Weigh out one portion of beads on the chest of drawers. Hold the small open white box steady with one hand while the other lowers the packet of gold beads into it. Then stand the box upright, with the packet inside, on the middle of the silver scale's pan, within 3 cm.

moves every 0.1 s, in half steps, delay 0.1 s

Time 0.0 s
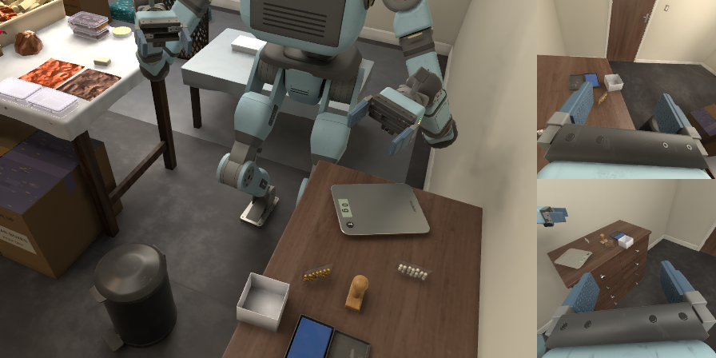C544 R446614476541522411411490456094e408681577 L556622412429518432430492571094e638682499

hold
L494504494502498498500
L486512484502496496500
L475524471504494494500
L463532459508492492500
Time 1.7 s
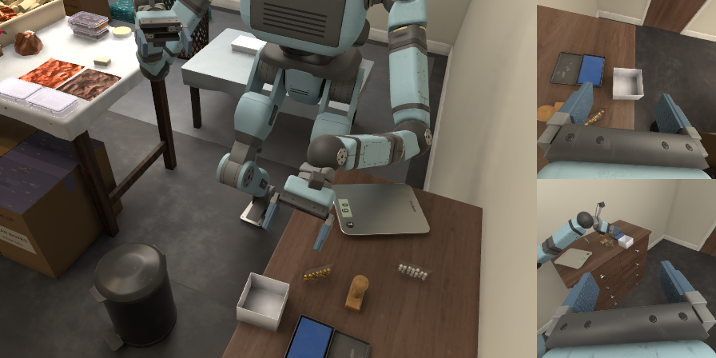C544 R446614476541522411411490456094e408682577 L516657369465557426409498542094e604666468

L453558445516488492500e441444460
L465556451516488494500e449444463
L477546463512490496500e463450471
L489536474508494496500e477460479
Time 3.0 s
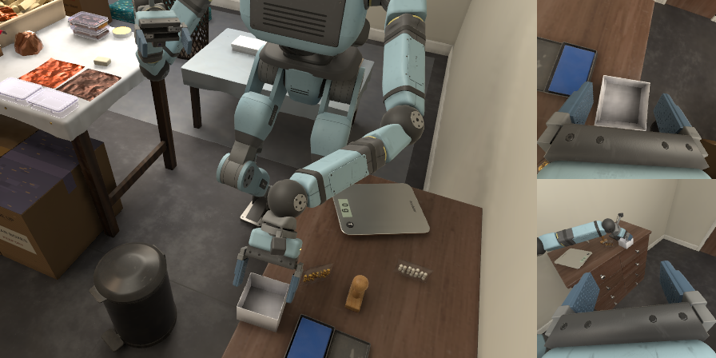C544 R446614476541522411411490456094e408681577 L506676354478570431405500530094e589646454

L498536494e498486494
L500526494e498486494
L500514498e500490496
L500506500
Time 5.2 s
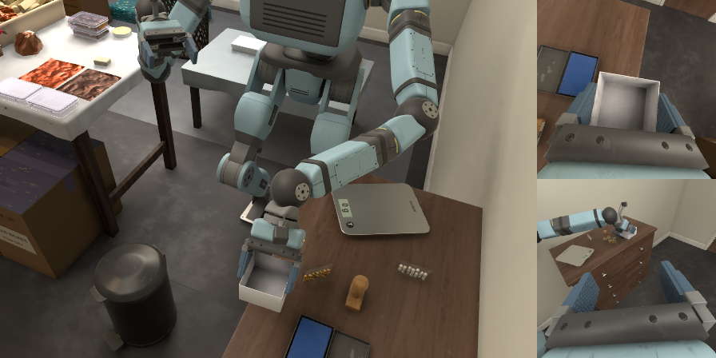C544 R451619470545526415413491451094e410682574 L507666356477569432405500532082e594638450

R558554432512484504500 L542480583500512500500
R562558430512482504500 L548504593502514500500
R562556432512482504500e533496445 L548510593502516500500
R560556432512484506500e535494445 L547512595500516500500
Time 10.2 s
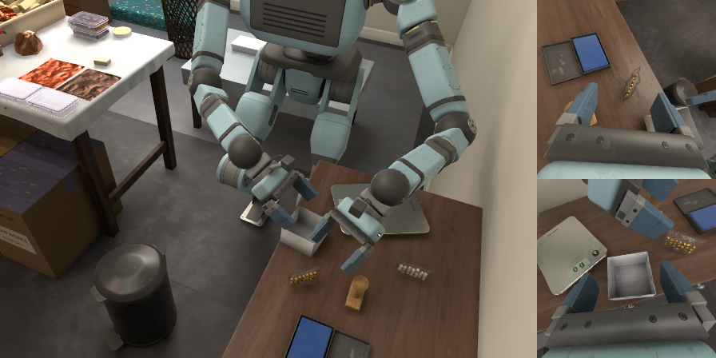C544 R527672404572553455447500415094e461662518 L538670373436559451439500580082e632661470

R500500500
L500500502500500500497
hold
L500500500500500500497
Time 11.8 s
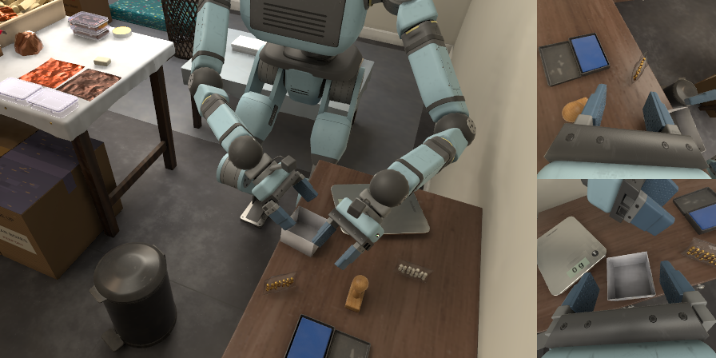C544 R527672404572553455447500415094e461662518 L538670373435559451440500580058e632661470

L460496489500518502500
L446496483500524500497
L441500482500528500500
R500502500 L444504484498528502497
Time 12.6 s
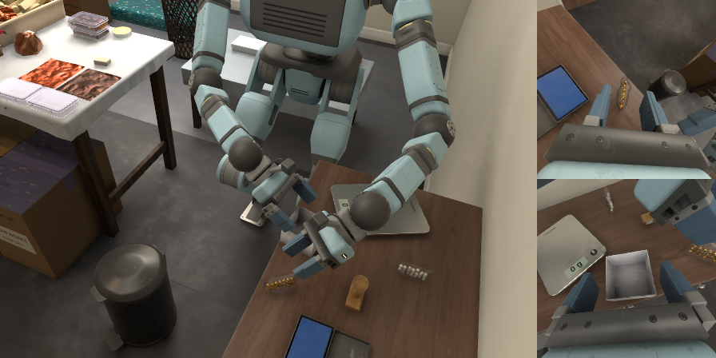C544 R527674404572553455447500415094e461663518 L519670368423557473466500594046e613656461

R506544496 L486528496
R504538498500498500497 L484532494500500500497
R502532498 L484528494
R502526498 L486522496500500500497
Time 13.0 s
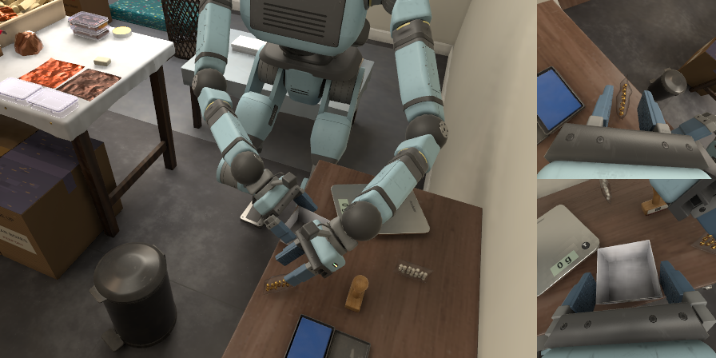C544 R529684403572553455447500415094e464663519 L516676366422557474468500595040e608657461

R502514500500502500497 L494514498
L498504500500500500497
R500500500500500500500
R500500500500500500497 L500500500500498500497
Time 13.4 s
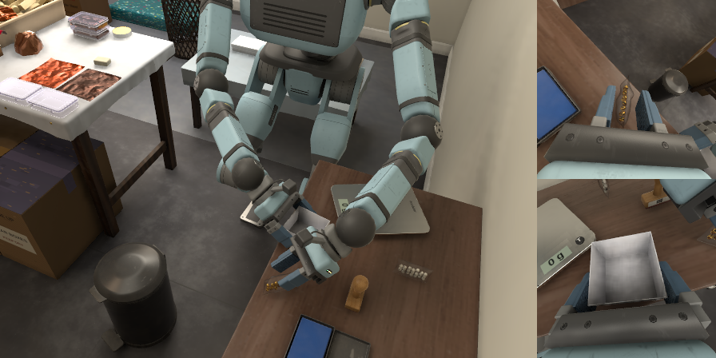C544 R529687403572553455447500415088e465664519 L514679366422557474468500595034e606657461

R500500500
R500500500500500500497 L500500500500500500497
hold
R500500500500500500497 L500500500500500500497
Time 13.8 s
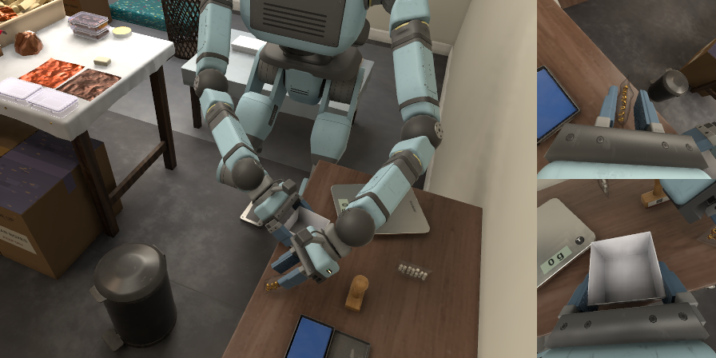C544 R529687403572553455447500415082e465663519 L514679366423557473467500594028e606657461

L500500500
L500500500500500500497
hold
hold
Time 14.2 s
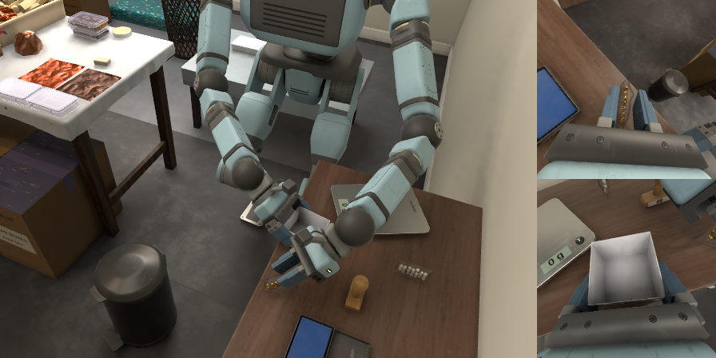C544 R529687403572553455447500415081e465663519 L514679366423557473467500594024e606657461

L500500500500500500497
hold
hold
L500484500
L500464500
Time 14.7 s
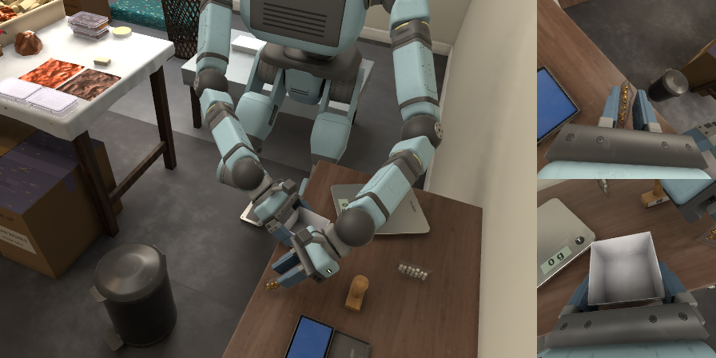C544 R529687403572553455447500415081e465663519 L514679366423557473467500594023e606657461

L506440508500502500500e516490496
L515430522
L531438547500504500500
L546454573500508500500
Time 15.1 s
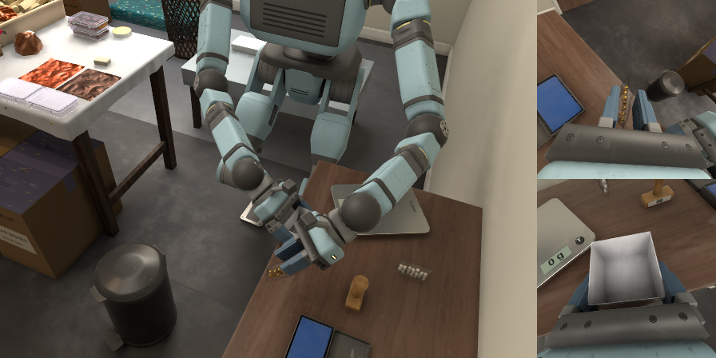C544 R529687403572553455447500415081e465663519 L515668368422557474468500595023e610655460

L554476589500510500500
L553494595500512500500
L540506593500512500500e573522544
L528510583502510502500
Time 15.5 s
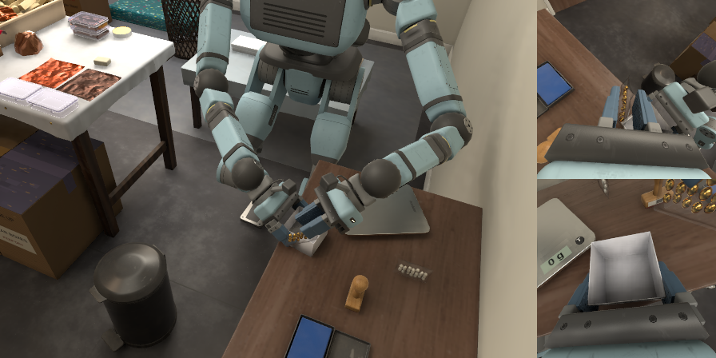C544 R529687403572553455447500415081e465663519 L526661386421558479474500597023e629658467

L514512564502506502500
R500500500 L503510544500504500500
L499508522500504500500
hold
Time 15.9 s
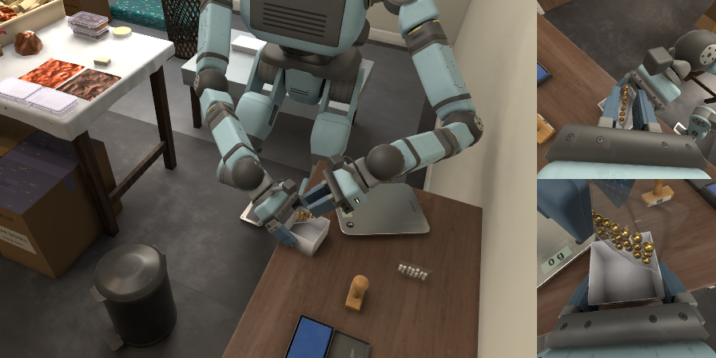C544 R529687403572553455447500415081e465663519 L530663401420557482479500598023e639661474

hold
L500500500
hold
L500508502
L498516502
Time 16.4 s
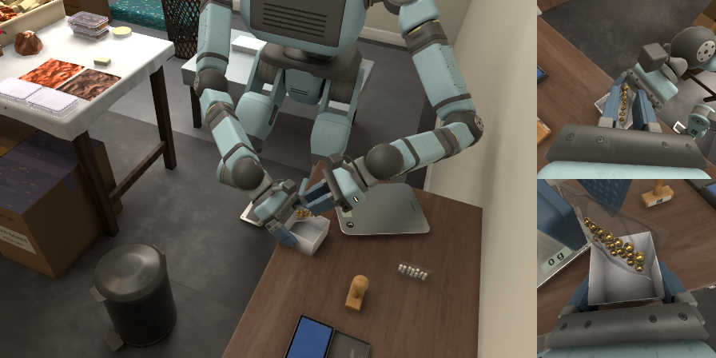C544 R529687403572553455447500415081e465664519 L529664402420557483480500598023e639661474

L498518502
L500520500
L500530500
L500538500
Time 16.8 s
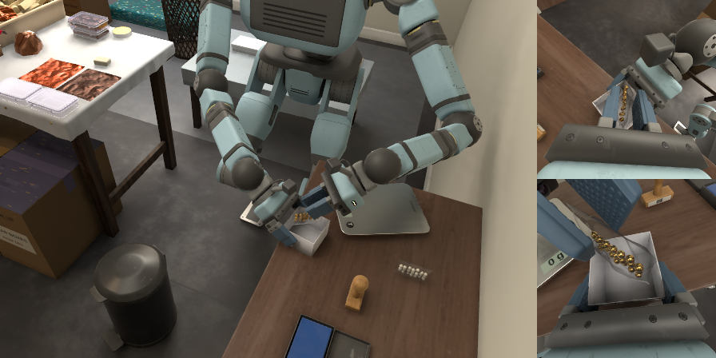C544 R529687403572553455447500415081e465664519 L529667402420557483480500598023e639663475

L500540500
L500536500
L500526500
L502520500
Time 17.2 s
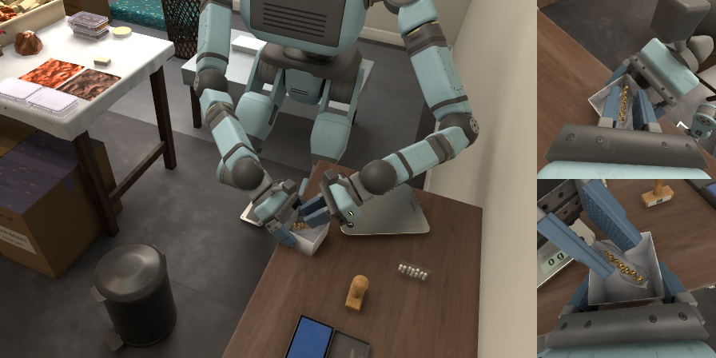C544 R529687403572553455447500415081e465664519 L529676402420557483480500598023e638665477

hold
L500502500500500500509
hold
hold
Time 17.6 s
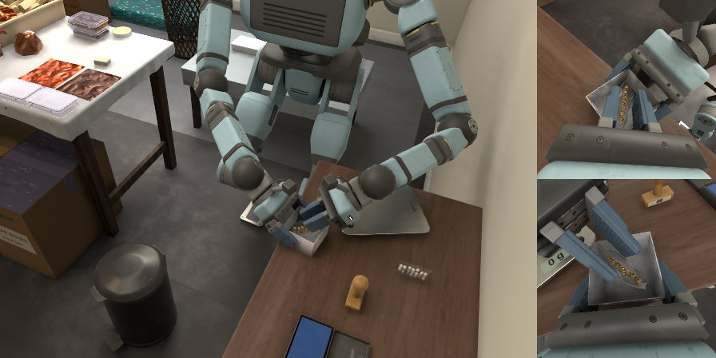C544 R529687403572553455447500415081e465664519 L529678402420557483480500598023e638666478

L500500500
hold
hold
L504486502
L508468502
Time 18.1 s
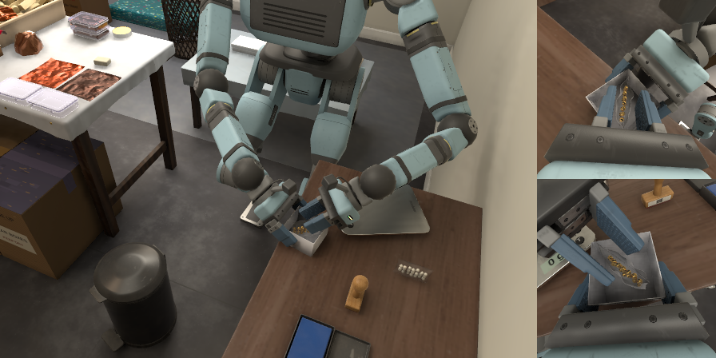C544 R529687403572553455447500415081e465664519 L529678402420557484480500598032e638666478

L514446498500498500500
R500498500 L518428492500496500500
R500486500 L517414480500494500500
R502468500 L513404472500490502500
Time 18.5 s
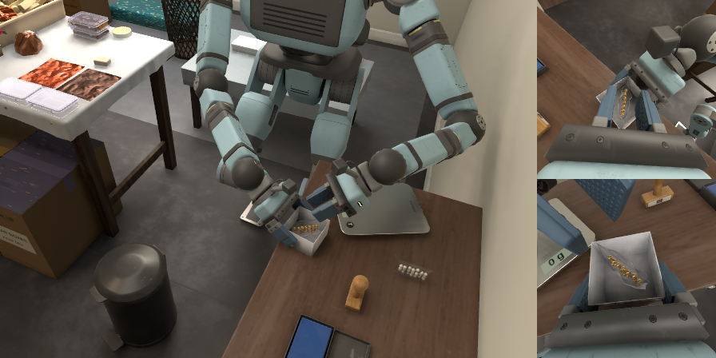C544 R529687403572553455447500415081e464663519 L533665401420557482478500597032e641662476

R510450504 L511400466500488502500e493470472
R524440509e502496498 L511400462500488502500
R553450521e518502502 L511402462498488502500
R579468530e516502500 L511404462498488502500
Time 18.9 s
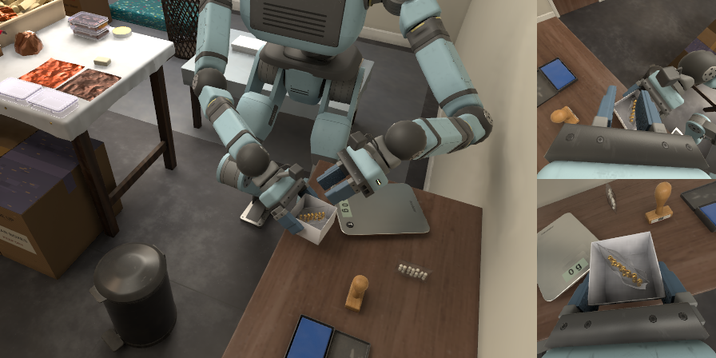C544 R533676404572553455447500415081e464662518 L535643393421556475469500595032e640654469

R593488536e516500500 L511412464500488502500
R593500538e516496498 L509424468500488502500
R595506539e518496498 L505444476
R595506539e528498499 L504462484498496500500
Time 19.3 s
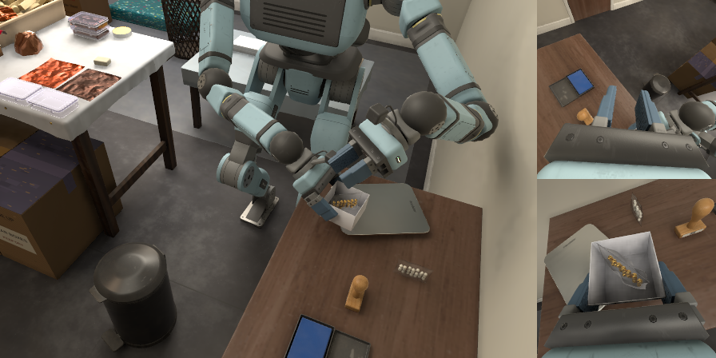C544 R553674413572553455447500416081e468662518 L538624386423555468461500592032e638646463

R595506539e524490491 L502482492
R591508540500498500500e512476482 L500496498500498500500
R575514534e507472480
R561520528e508472482
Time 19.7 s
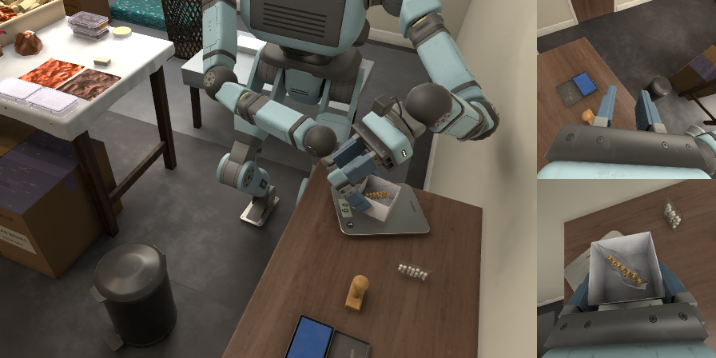C544 R573675421572553455447500415081e472660516 L538621384424555466459500591032e636644461

R538524517e504478486
R516526508e502492494
R504524502e500498498 L500500500
R502520502e498496498
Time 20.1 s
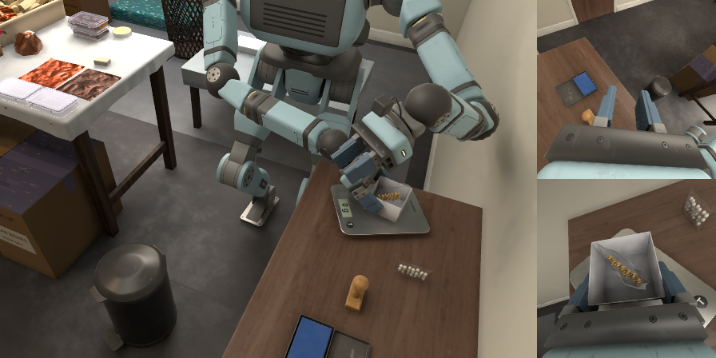C544 R581681425572553455447500415081e473656513 L538621384424555466459500591032e636644461

hold
hold
hold
R498500498500500500513
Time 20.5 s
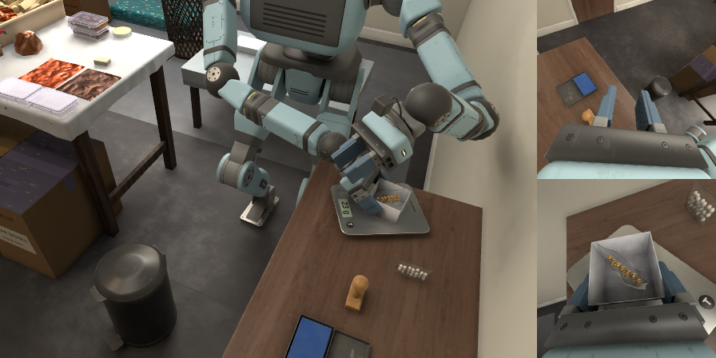C544 R581683425572553455447500415081e473655513 L538621384424555466459500591032e636644461

hold
R500500500
hold
hold
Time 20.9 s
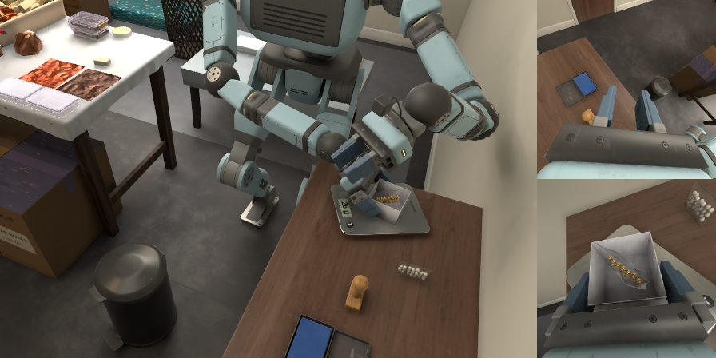C544 R581683425572553455447500415094e473655513 L538621384424555466459500591032e636644461

hold
R498492502
R494476504
R488454506
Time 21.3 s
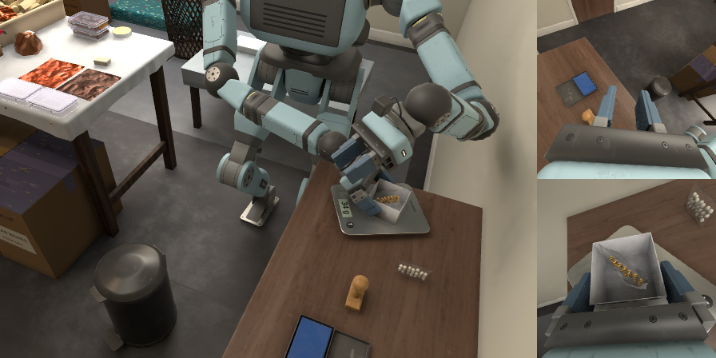C544 R580681425572553455447500415094e473655513 L538621384424555466459500591032e636644461

R484432510
R478416515
R470406519
R461410523
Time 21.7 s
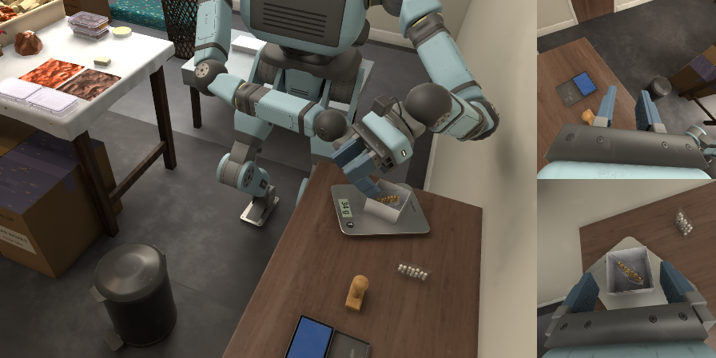C544 R576665428572553455447500415094e466652511 L538621384424555466459500591032e636644461

R453430531
R453458531
R459486525
R474502517
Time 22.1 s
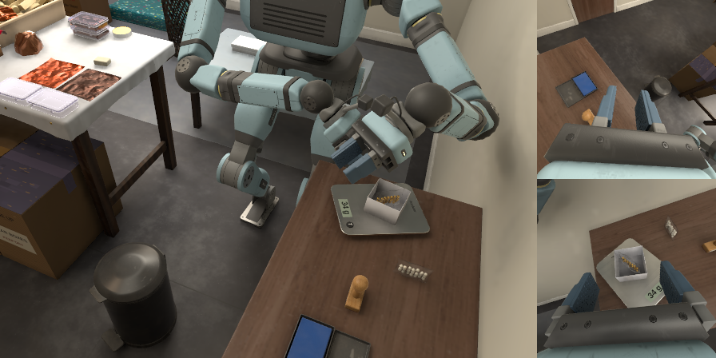C544 R566652434572553455447500415094e454649510 L538621384424555466459500591032e636644461

R490504506
hold
hold
hold
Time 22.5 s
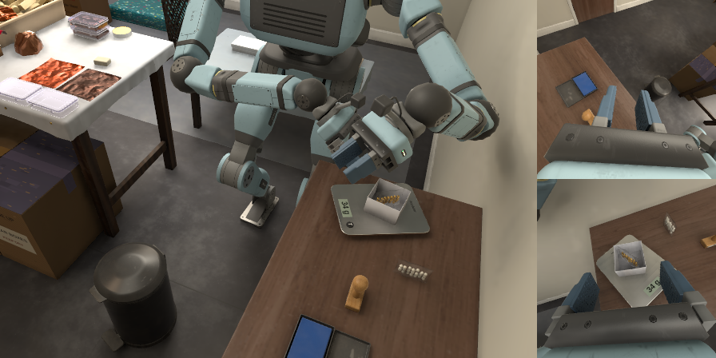C544 R564653435572553455447500415094e450650511 L538621384424555466459500591032e636644461

hold
hold
hold
hold
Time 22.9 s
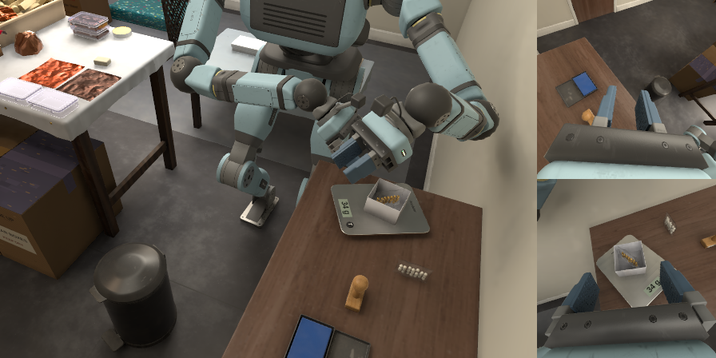C544 R564653435572553455447500415094e450650511 L538621384424555466459500591032e636644461

hold
hold
hold
hold
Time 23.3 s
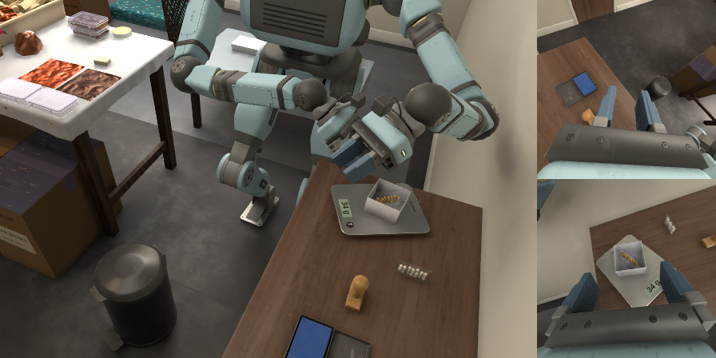C544 R564653435572553455447500415094e450650511 L538621384424555466459500591032e636644461

done
